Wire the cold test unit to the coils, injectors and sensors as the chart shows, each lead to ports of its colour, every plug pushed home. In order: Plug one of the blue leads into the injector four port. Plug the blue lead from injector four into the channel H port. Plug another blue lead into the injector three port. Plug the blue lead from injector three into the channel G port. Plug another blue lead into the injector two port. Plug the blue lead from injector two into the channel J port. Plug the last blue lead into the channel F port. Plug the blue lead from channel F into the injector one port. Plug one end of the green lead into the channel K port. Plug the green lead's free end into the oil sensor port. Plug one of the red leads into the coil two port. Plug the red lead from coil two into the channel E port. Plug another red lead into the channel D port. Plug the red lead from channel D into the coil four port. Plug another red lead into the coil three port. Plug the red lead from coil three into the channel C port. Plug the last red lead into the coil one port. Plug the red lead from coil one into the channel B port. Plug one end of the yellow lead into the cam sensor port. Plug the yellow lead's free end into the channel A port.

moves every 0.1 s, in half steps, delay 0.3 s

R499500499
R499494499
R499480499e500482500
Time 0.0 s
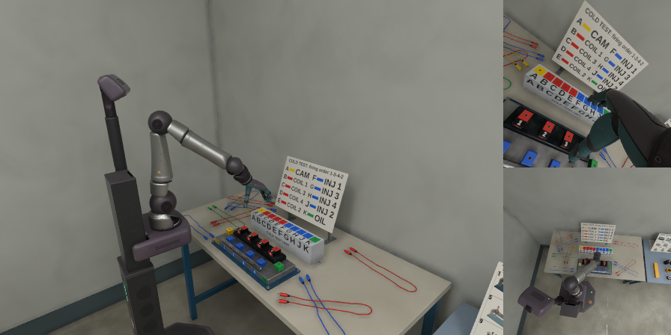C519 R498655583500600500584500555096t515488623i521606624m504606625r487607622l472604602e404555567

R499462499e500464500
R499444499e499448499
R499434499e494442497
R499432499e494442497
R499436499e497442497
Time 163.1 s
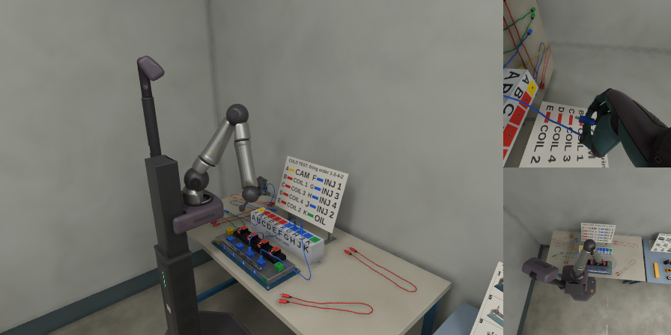C519 R513657618567549555455468583002t516533607i519556609m507545563r490543556l478542551e481554591

hold
R497500500
hold
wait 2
R497498500
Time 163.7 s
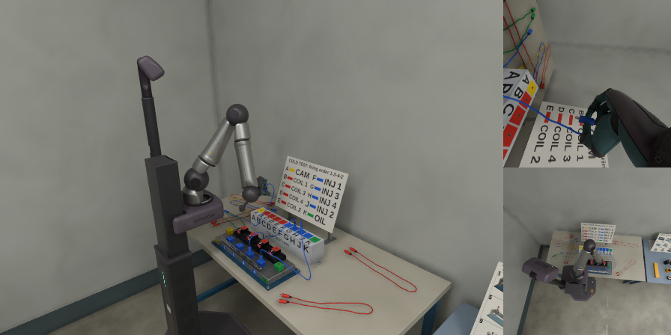C519 R513657618567549555455468583002t516534607i519556609m507545563r490543556l478542551e481554591

B495502500
B485505500
B473509500
R493496496500500497500 B462513500
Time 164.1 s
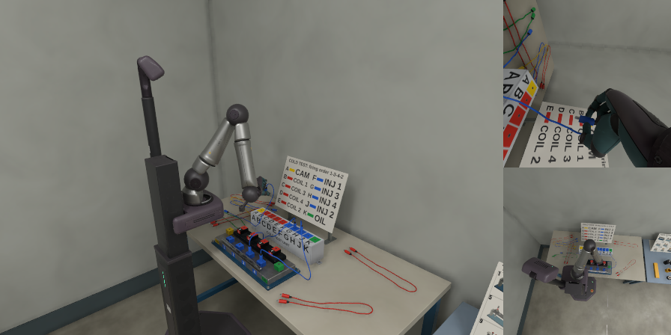C519 R512657618567549555455468583002t516534607i519556609m507545563r490543556l478542551e481554591

R494498497 B453516500
B446519501
B442520501
B439521500
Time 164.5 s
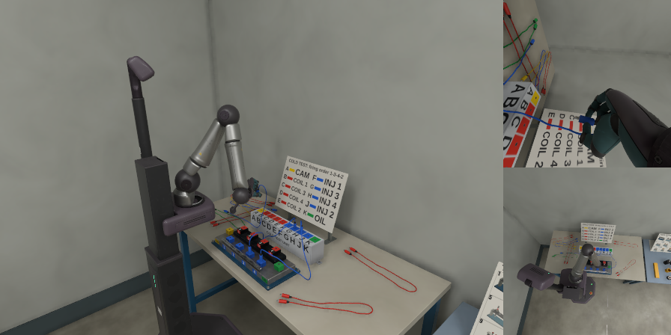C519 R497657613568549555455468583002t516534607i519556609m507545563r490543556l478542551e465554585

Rt502508495 B439521500
B442520500
B447518500
B454516500
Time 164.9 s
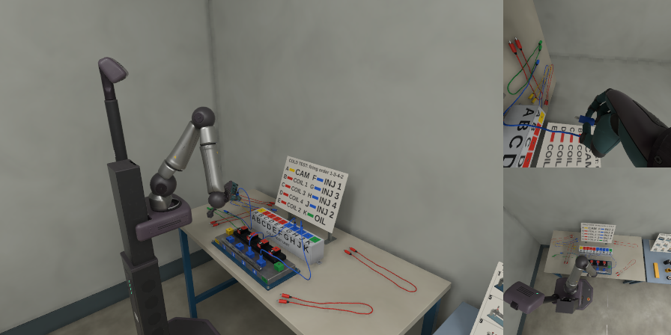C519 R470657604568549555455468583002t516534607i519556609m507545563r490543556l478542551e439554577

B462513501
B472509500
B483506500
hold
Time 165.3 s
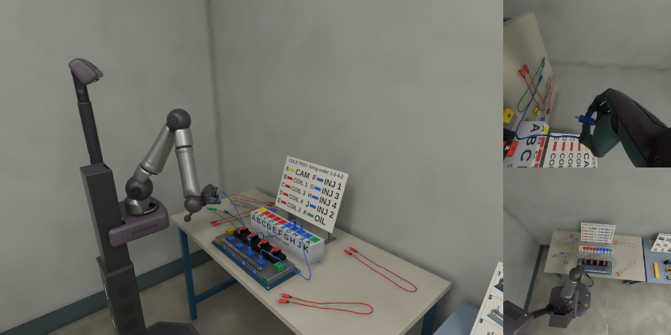C519 R449656598568549555455468583002t517533607i519556609m507545563r490543556l478542551e418554570

hold
hold
hold
hold
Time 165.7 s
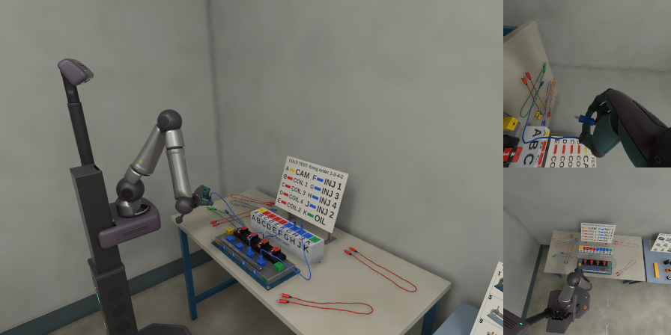C519 R445657596568549555455468583002t517533606i519556609m507545563r490543556l478542551e414554569

hold
R499500499
hold
R503502497499502499500
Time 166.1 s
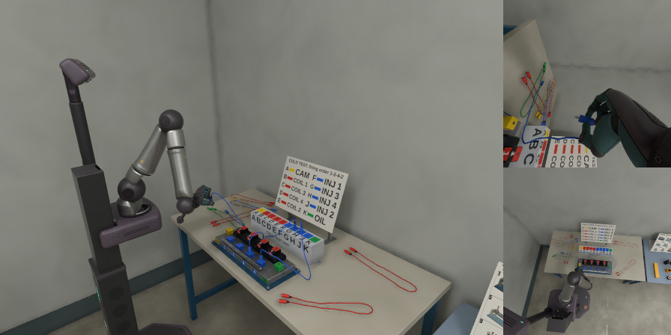C519 R445657596568549555455468583002t517533606i519556609m507545563r490543556l478542551e414554569

R504504496
R504506496499502499500
R507508495499502499500
R508510494499504499500
R509510492498504496500
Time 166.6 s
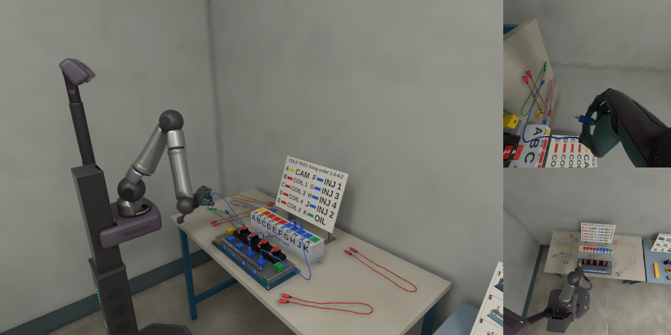C519 R446657596568549555455469584002t517533606i519556609m507545563r490543556l478542551e415555569

R512512492498506496500
R512514492497506495500
R514516491496506496500
R515518489496508496500
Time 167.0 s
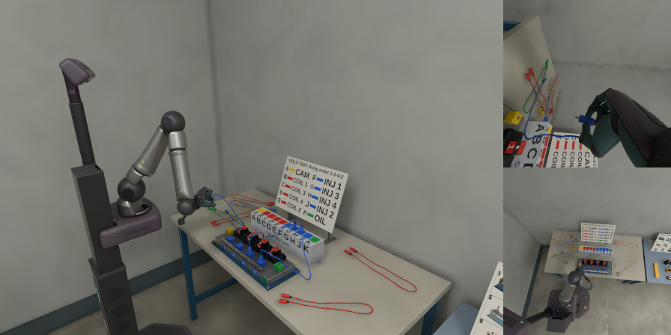C519 R448659595570548553457470585002t517533606i519556609m507545563r490543556l478542551e416556569

R518518489496508496500
R519520488496508496500
R522522487496508496500
R522524487494510495500
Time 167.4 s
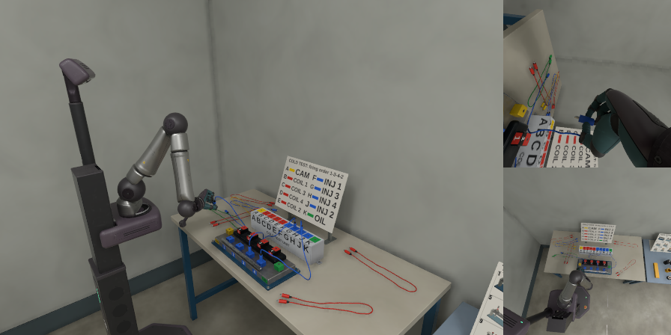C519 R450662594573548549459473587002t517533606i519556609m507545563r490543556l478542551e419558569

R525526487494510495500
R523526486494510495500
R525526484494510495500
R525526484493510493500
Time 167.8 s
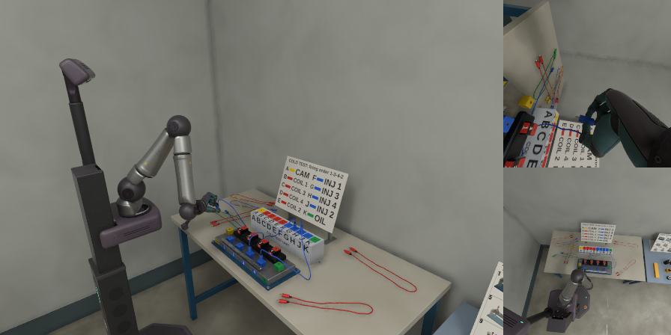C519 R454666592577547544463477590002t517533606i519556609m507545563r490543556l478542551e422561568

R526528486493510493500
R526526486493510493500
R526528486494510495500
R526526486494510495500
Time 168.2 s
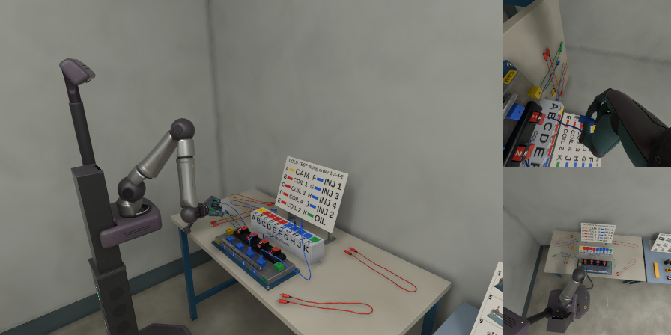C519 R459670589580546538467481593002t517533606i519556609m507545563r490543556l478542551e426564568

R525528484494512495500
R525526484493510496500
R526526486493510496500
R526526486493510496500
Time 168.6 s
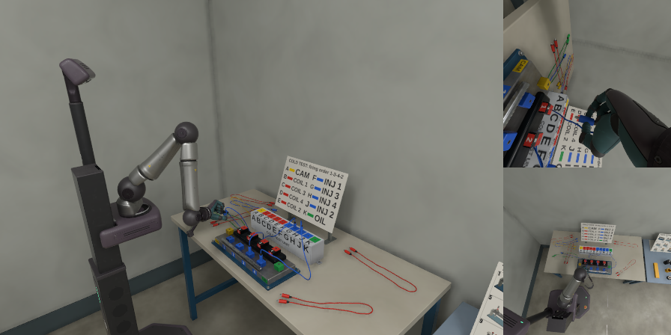C519 R464675587583545532472485595002t517533606i519556609m507545563r490543556l478542551e429568568

R525528487494510495500
R523528486491510495500
R523530486491510495500
R522530487493510496500
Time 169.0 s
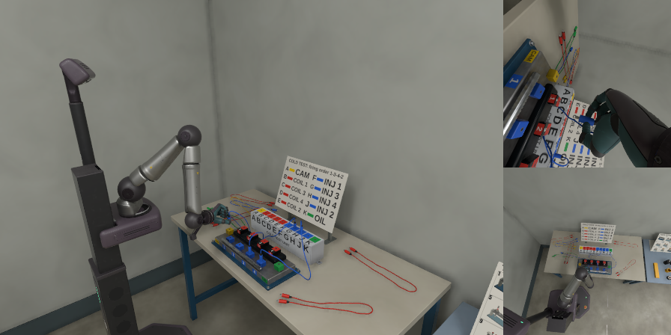C519 R468679584586544525477490597002t517533606i519556609m507545563r490543556l478542551e432572568

R521532489494508497500
R521530489496508496500
R518530489494508497500
R516528491494506497500
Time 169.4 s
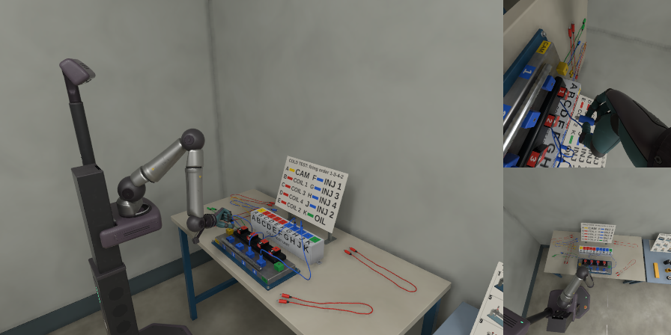C519 R472684582588543519482494598002t517533606i519556609m507545563r490543556l478542551e435576568

R514526491494506497500
R512526492
R511524494497504497500
R511522494497504497500
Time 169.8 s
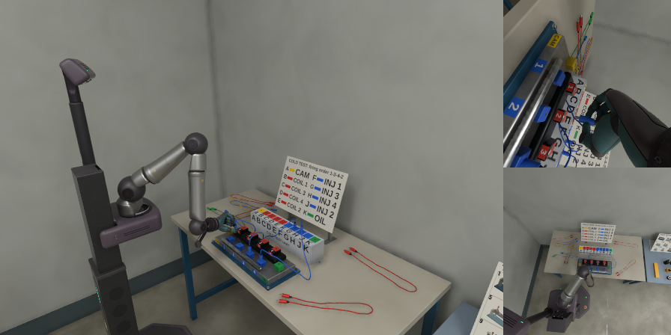C519 R475688581589543515485497599002t517533606i519556609m507545563r490543556l478542551e437579568

R508520494
R507518495499504499500
R504516496
R503516497
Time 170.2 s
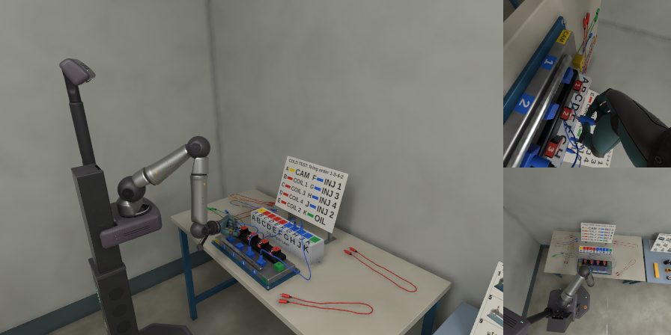C519 R478693579590542512487499599002t517533606i519556609m507545563r490543556l478542551e440584568

R501512499
R501510499
R499508499
hold
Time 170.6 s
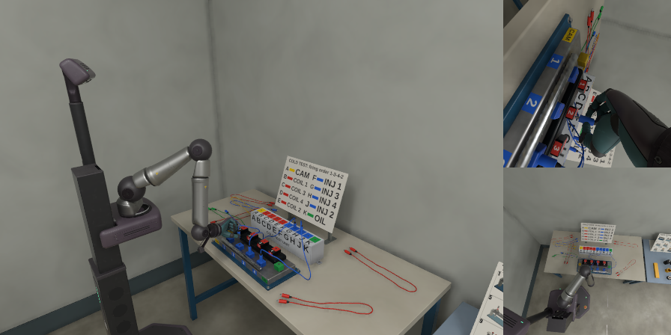C519 R478695579590541511488499599002t517533606i519556609m507545563r490543556l478542551e441586568

hold
hold
hold
R497508500
